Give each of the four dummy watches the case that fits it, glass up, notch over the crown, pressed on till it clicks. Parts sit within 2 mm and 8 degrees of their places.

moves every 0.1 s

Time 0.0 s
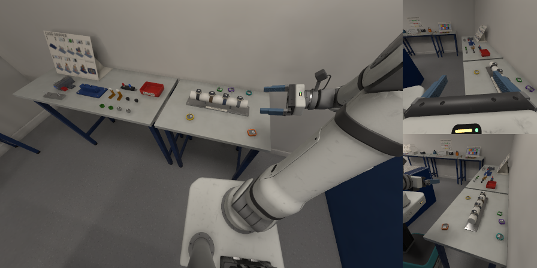C556 R561589351411531534534493594110e561514281

R500500500500500500465
R494502503499501499500
R485507508497502497500
R472512515495503494500
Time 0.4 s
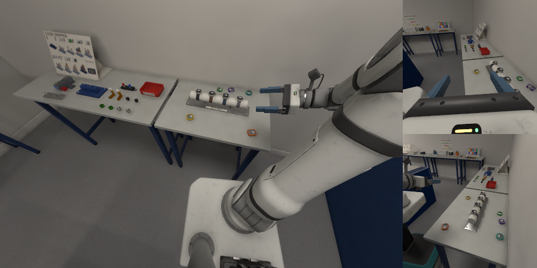C556 R557591354413534535536495593091e559514280

R461517522493504492500
R455519525493505492500
R454519525493505492500
R454520524493505492500
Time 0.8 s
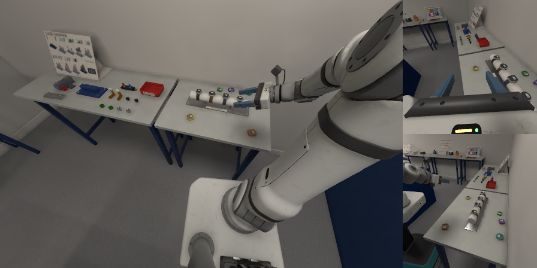C556 R540598363419546536541500591075e552513280

R454520525494505492500
R454519525495506492500
R455519525495506492500
R455520525495507493500
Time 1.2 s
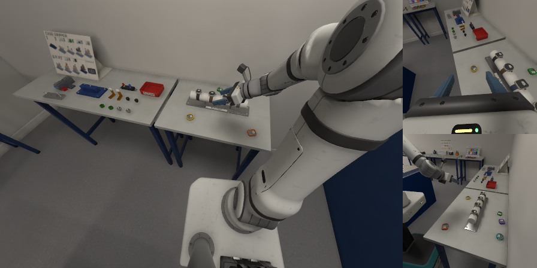C556 R518608375429560538549503587075e547513283

R454520526496507493500
R454521526497508493500
R455521525498509494500
R460521523498508495500
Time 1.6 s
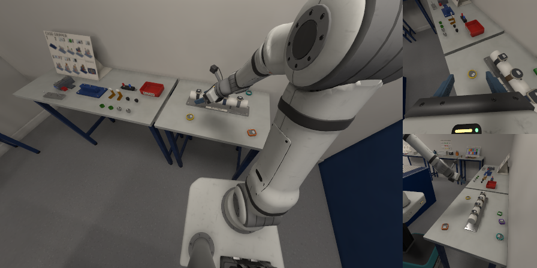C556 R501616384438567541557502582075e541515291

R465521520499507495500
R474519515500506497500
R484517509500504498500
R493511505500502499500
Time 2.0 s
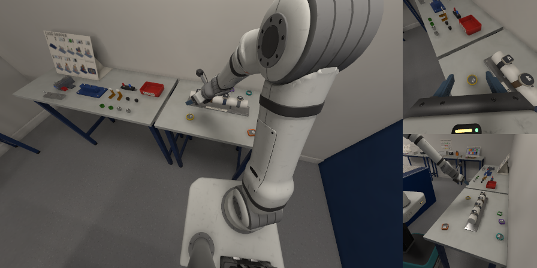C556 R489625391446571545564500577075e535518299

R497505502
hold
hold
R500502501
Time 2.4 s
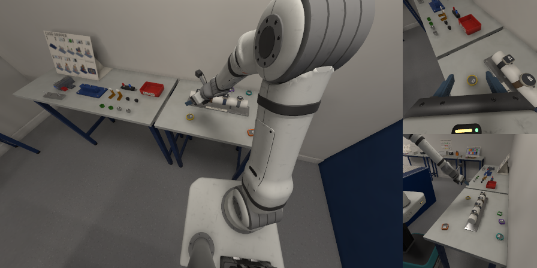C556 R489625391446571546565500576075e535519301

R499511502500499500500
R497523504500498500500
R494537507499496500500
R492547508499495500500
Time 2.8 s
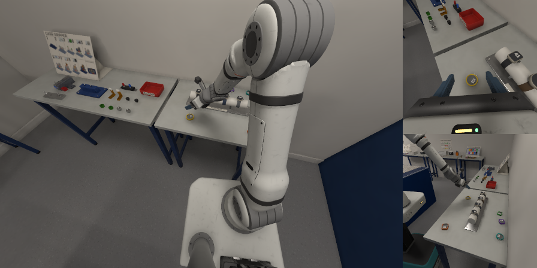C556 R487637394444571543561501579075e533523309

R493547507500495500500
R495540505501497500500
R498530503501498500500
R499522501
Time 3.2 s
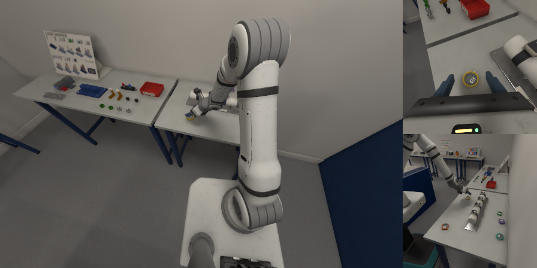C556 R485653396442571541558500582075e530532324

R500511500
hold
hold
hold
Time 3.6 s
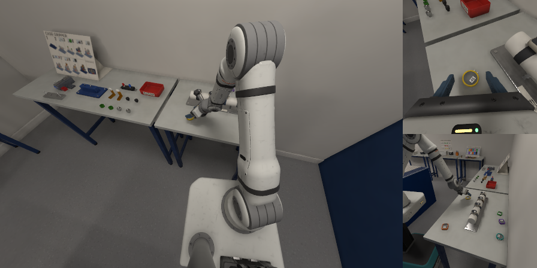C556 R485655396442571541558500582075e529534326

R497504502500500500490
R495509503
R493514504
R493517505
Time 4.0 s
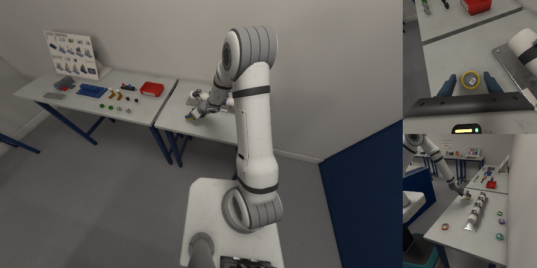C556 R483660397442571541558500582065e528537328

R495516504
R499514501
R500510499
R500507500501501501471
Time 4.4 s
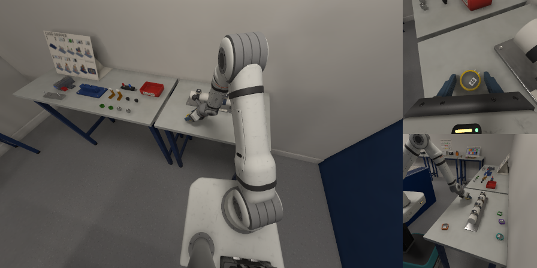C556 R482665398442571541558500582065e526541333

R500505500
R501503500500500500500
hold
hold
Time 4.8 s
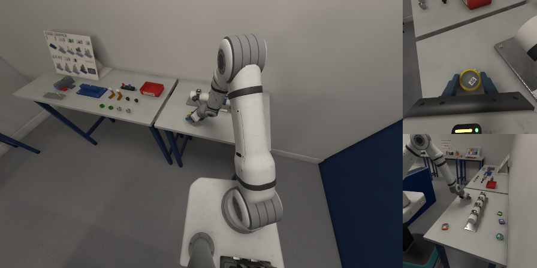C556 R482666398442570541558500581050e526542334

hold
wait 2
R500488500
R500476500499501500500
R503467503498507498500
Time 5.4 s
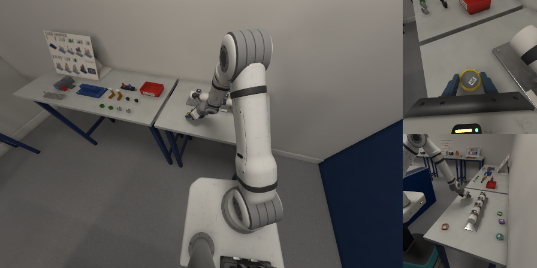C556 R483660398443571542559500580050e526539331

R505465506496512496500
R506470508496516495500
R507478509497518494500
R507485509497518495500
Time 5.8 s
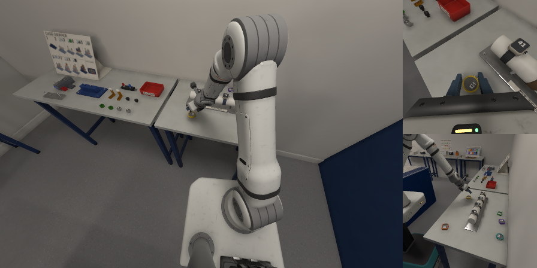C556 R485648402459577549577500564036e526530320

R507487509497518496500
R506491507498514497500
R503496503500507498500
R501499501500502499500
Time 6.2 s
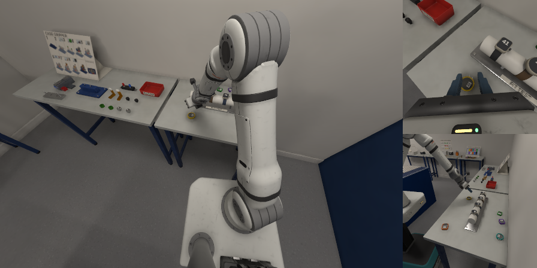C556 R487645404471579553586498551036e524528316

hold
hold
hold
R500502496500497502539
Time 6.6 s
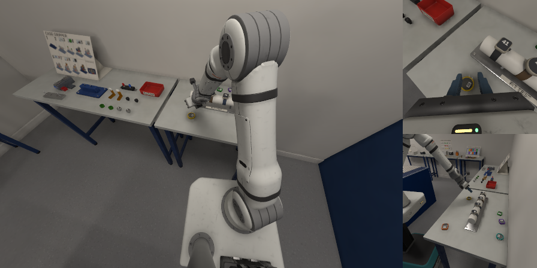C556 R487645404470579553586498551036e524528316

R499505491501494505500
R500507489503492506500
R500508489504492506500
R499510491505494505500
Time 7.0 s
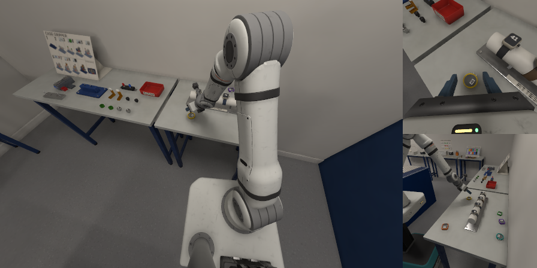C556 R487648399458574552580503560065e526529318

R500512494505497503500
R500514497504499501500
R500513498503499500500
R500508499
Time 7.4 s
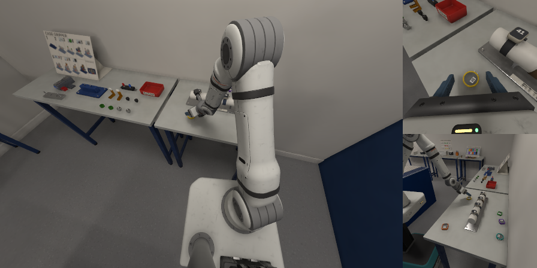C556 R487654398456570556578500562075e526532321

hold
hold
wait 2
R498504502500500499490
R496510505
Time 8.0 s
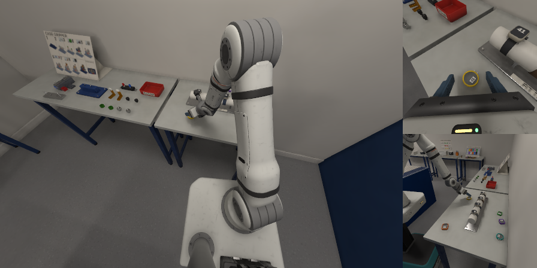C556 R487655398456571556578500562074e525533323

R495516507
R496518507
R497517504
R498515501500499500500
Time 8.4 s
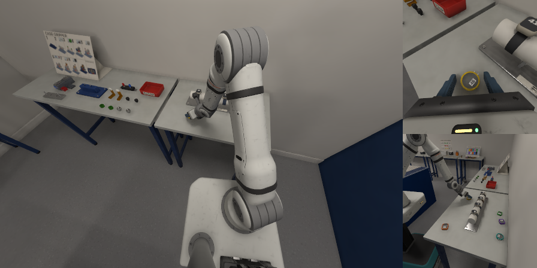C556 R485661401456571555578500562065e523538328

R500512500
R501508500500500500471
R500505500
hold
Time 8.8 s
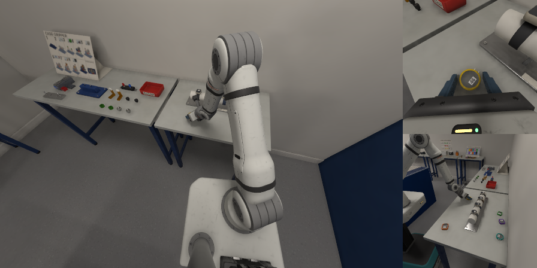C556 R485666401456571555578500563060e522541331

hold
hold
hold
hold
R500488500499500500500
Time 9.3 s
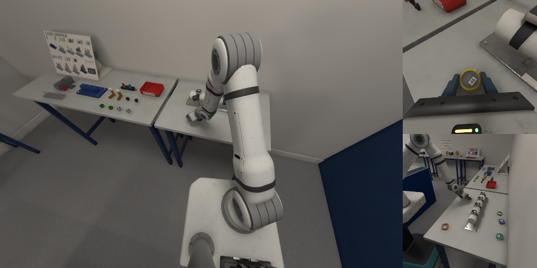C556 R485666401456571555578500563050e522541331

R501476500498501500500
R503465502496506499500
R505463505494511498500
R506468508493515497500
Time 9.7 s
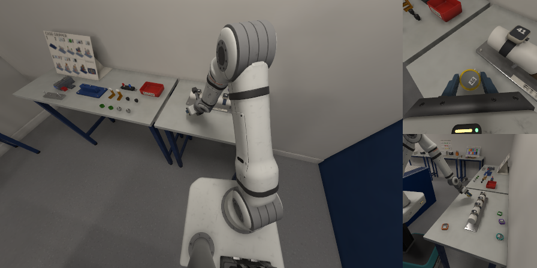C556 R486653402461575554583502556050e524532322

R508477508493517497500
R508484508494518497500
R508487509495519496500
R507489508495519497500
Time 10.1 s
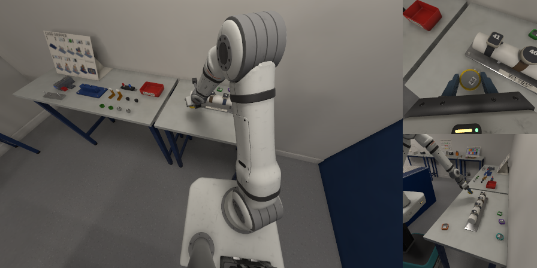C556 R489645405479581555595502532050e523529316

R507490508496519497500
R508491507497519497500
R507492507497519497500
R507493507498519497500
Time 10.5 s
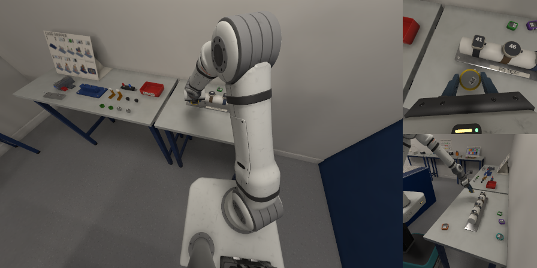C556 R493642408498585553600500504050e520529315

R507494507499519497500
R507495507500519497500
R507495506500519497500
R507495506501519497500
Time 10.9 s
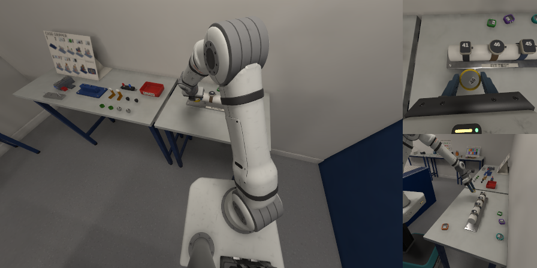C556 R496639411516585550597496476050e517531317

R507495506502519497500
R508495506502519497500
R507495506503519497500
R507496505503519497500
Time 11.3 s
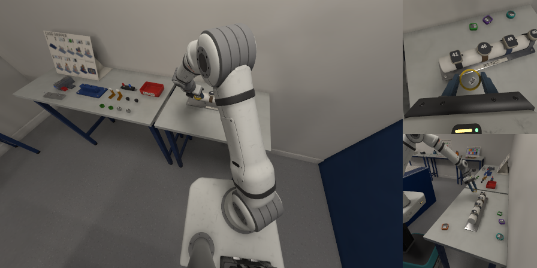C556 R499637414533583546586493449050e513535320

R507496506504519497500
R508496506505519497500
R508496506505518497500
R508496505506518496500
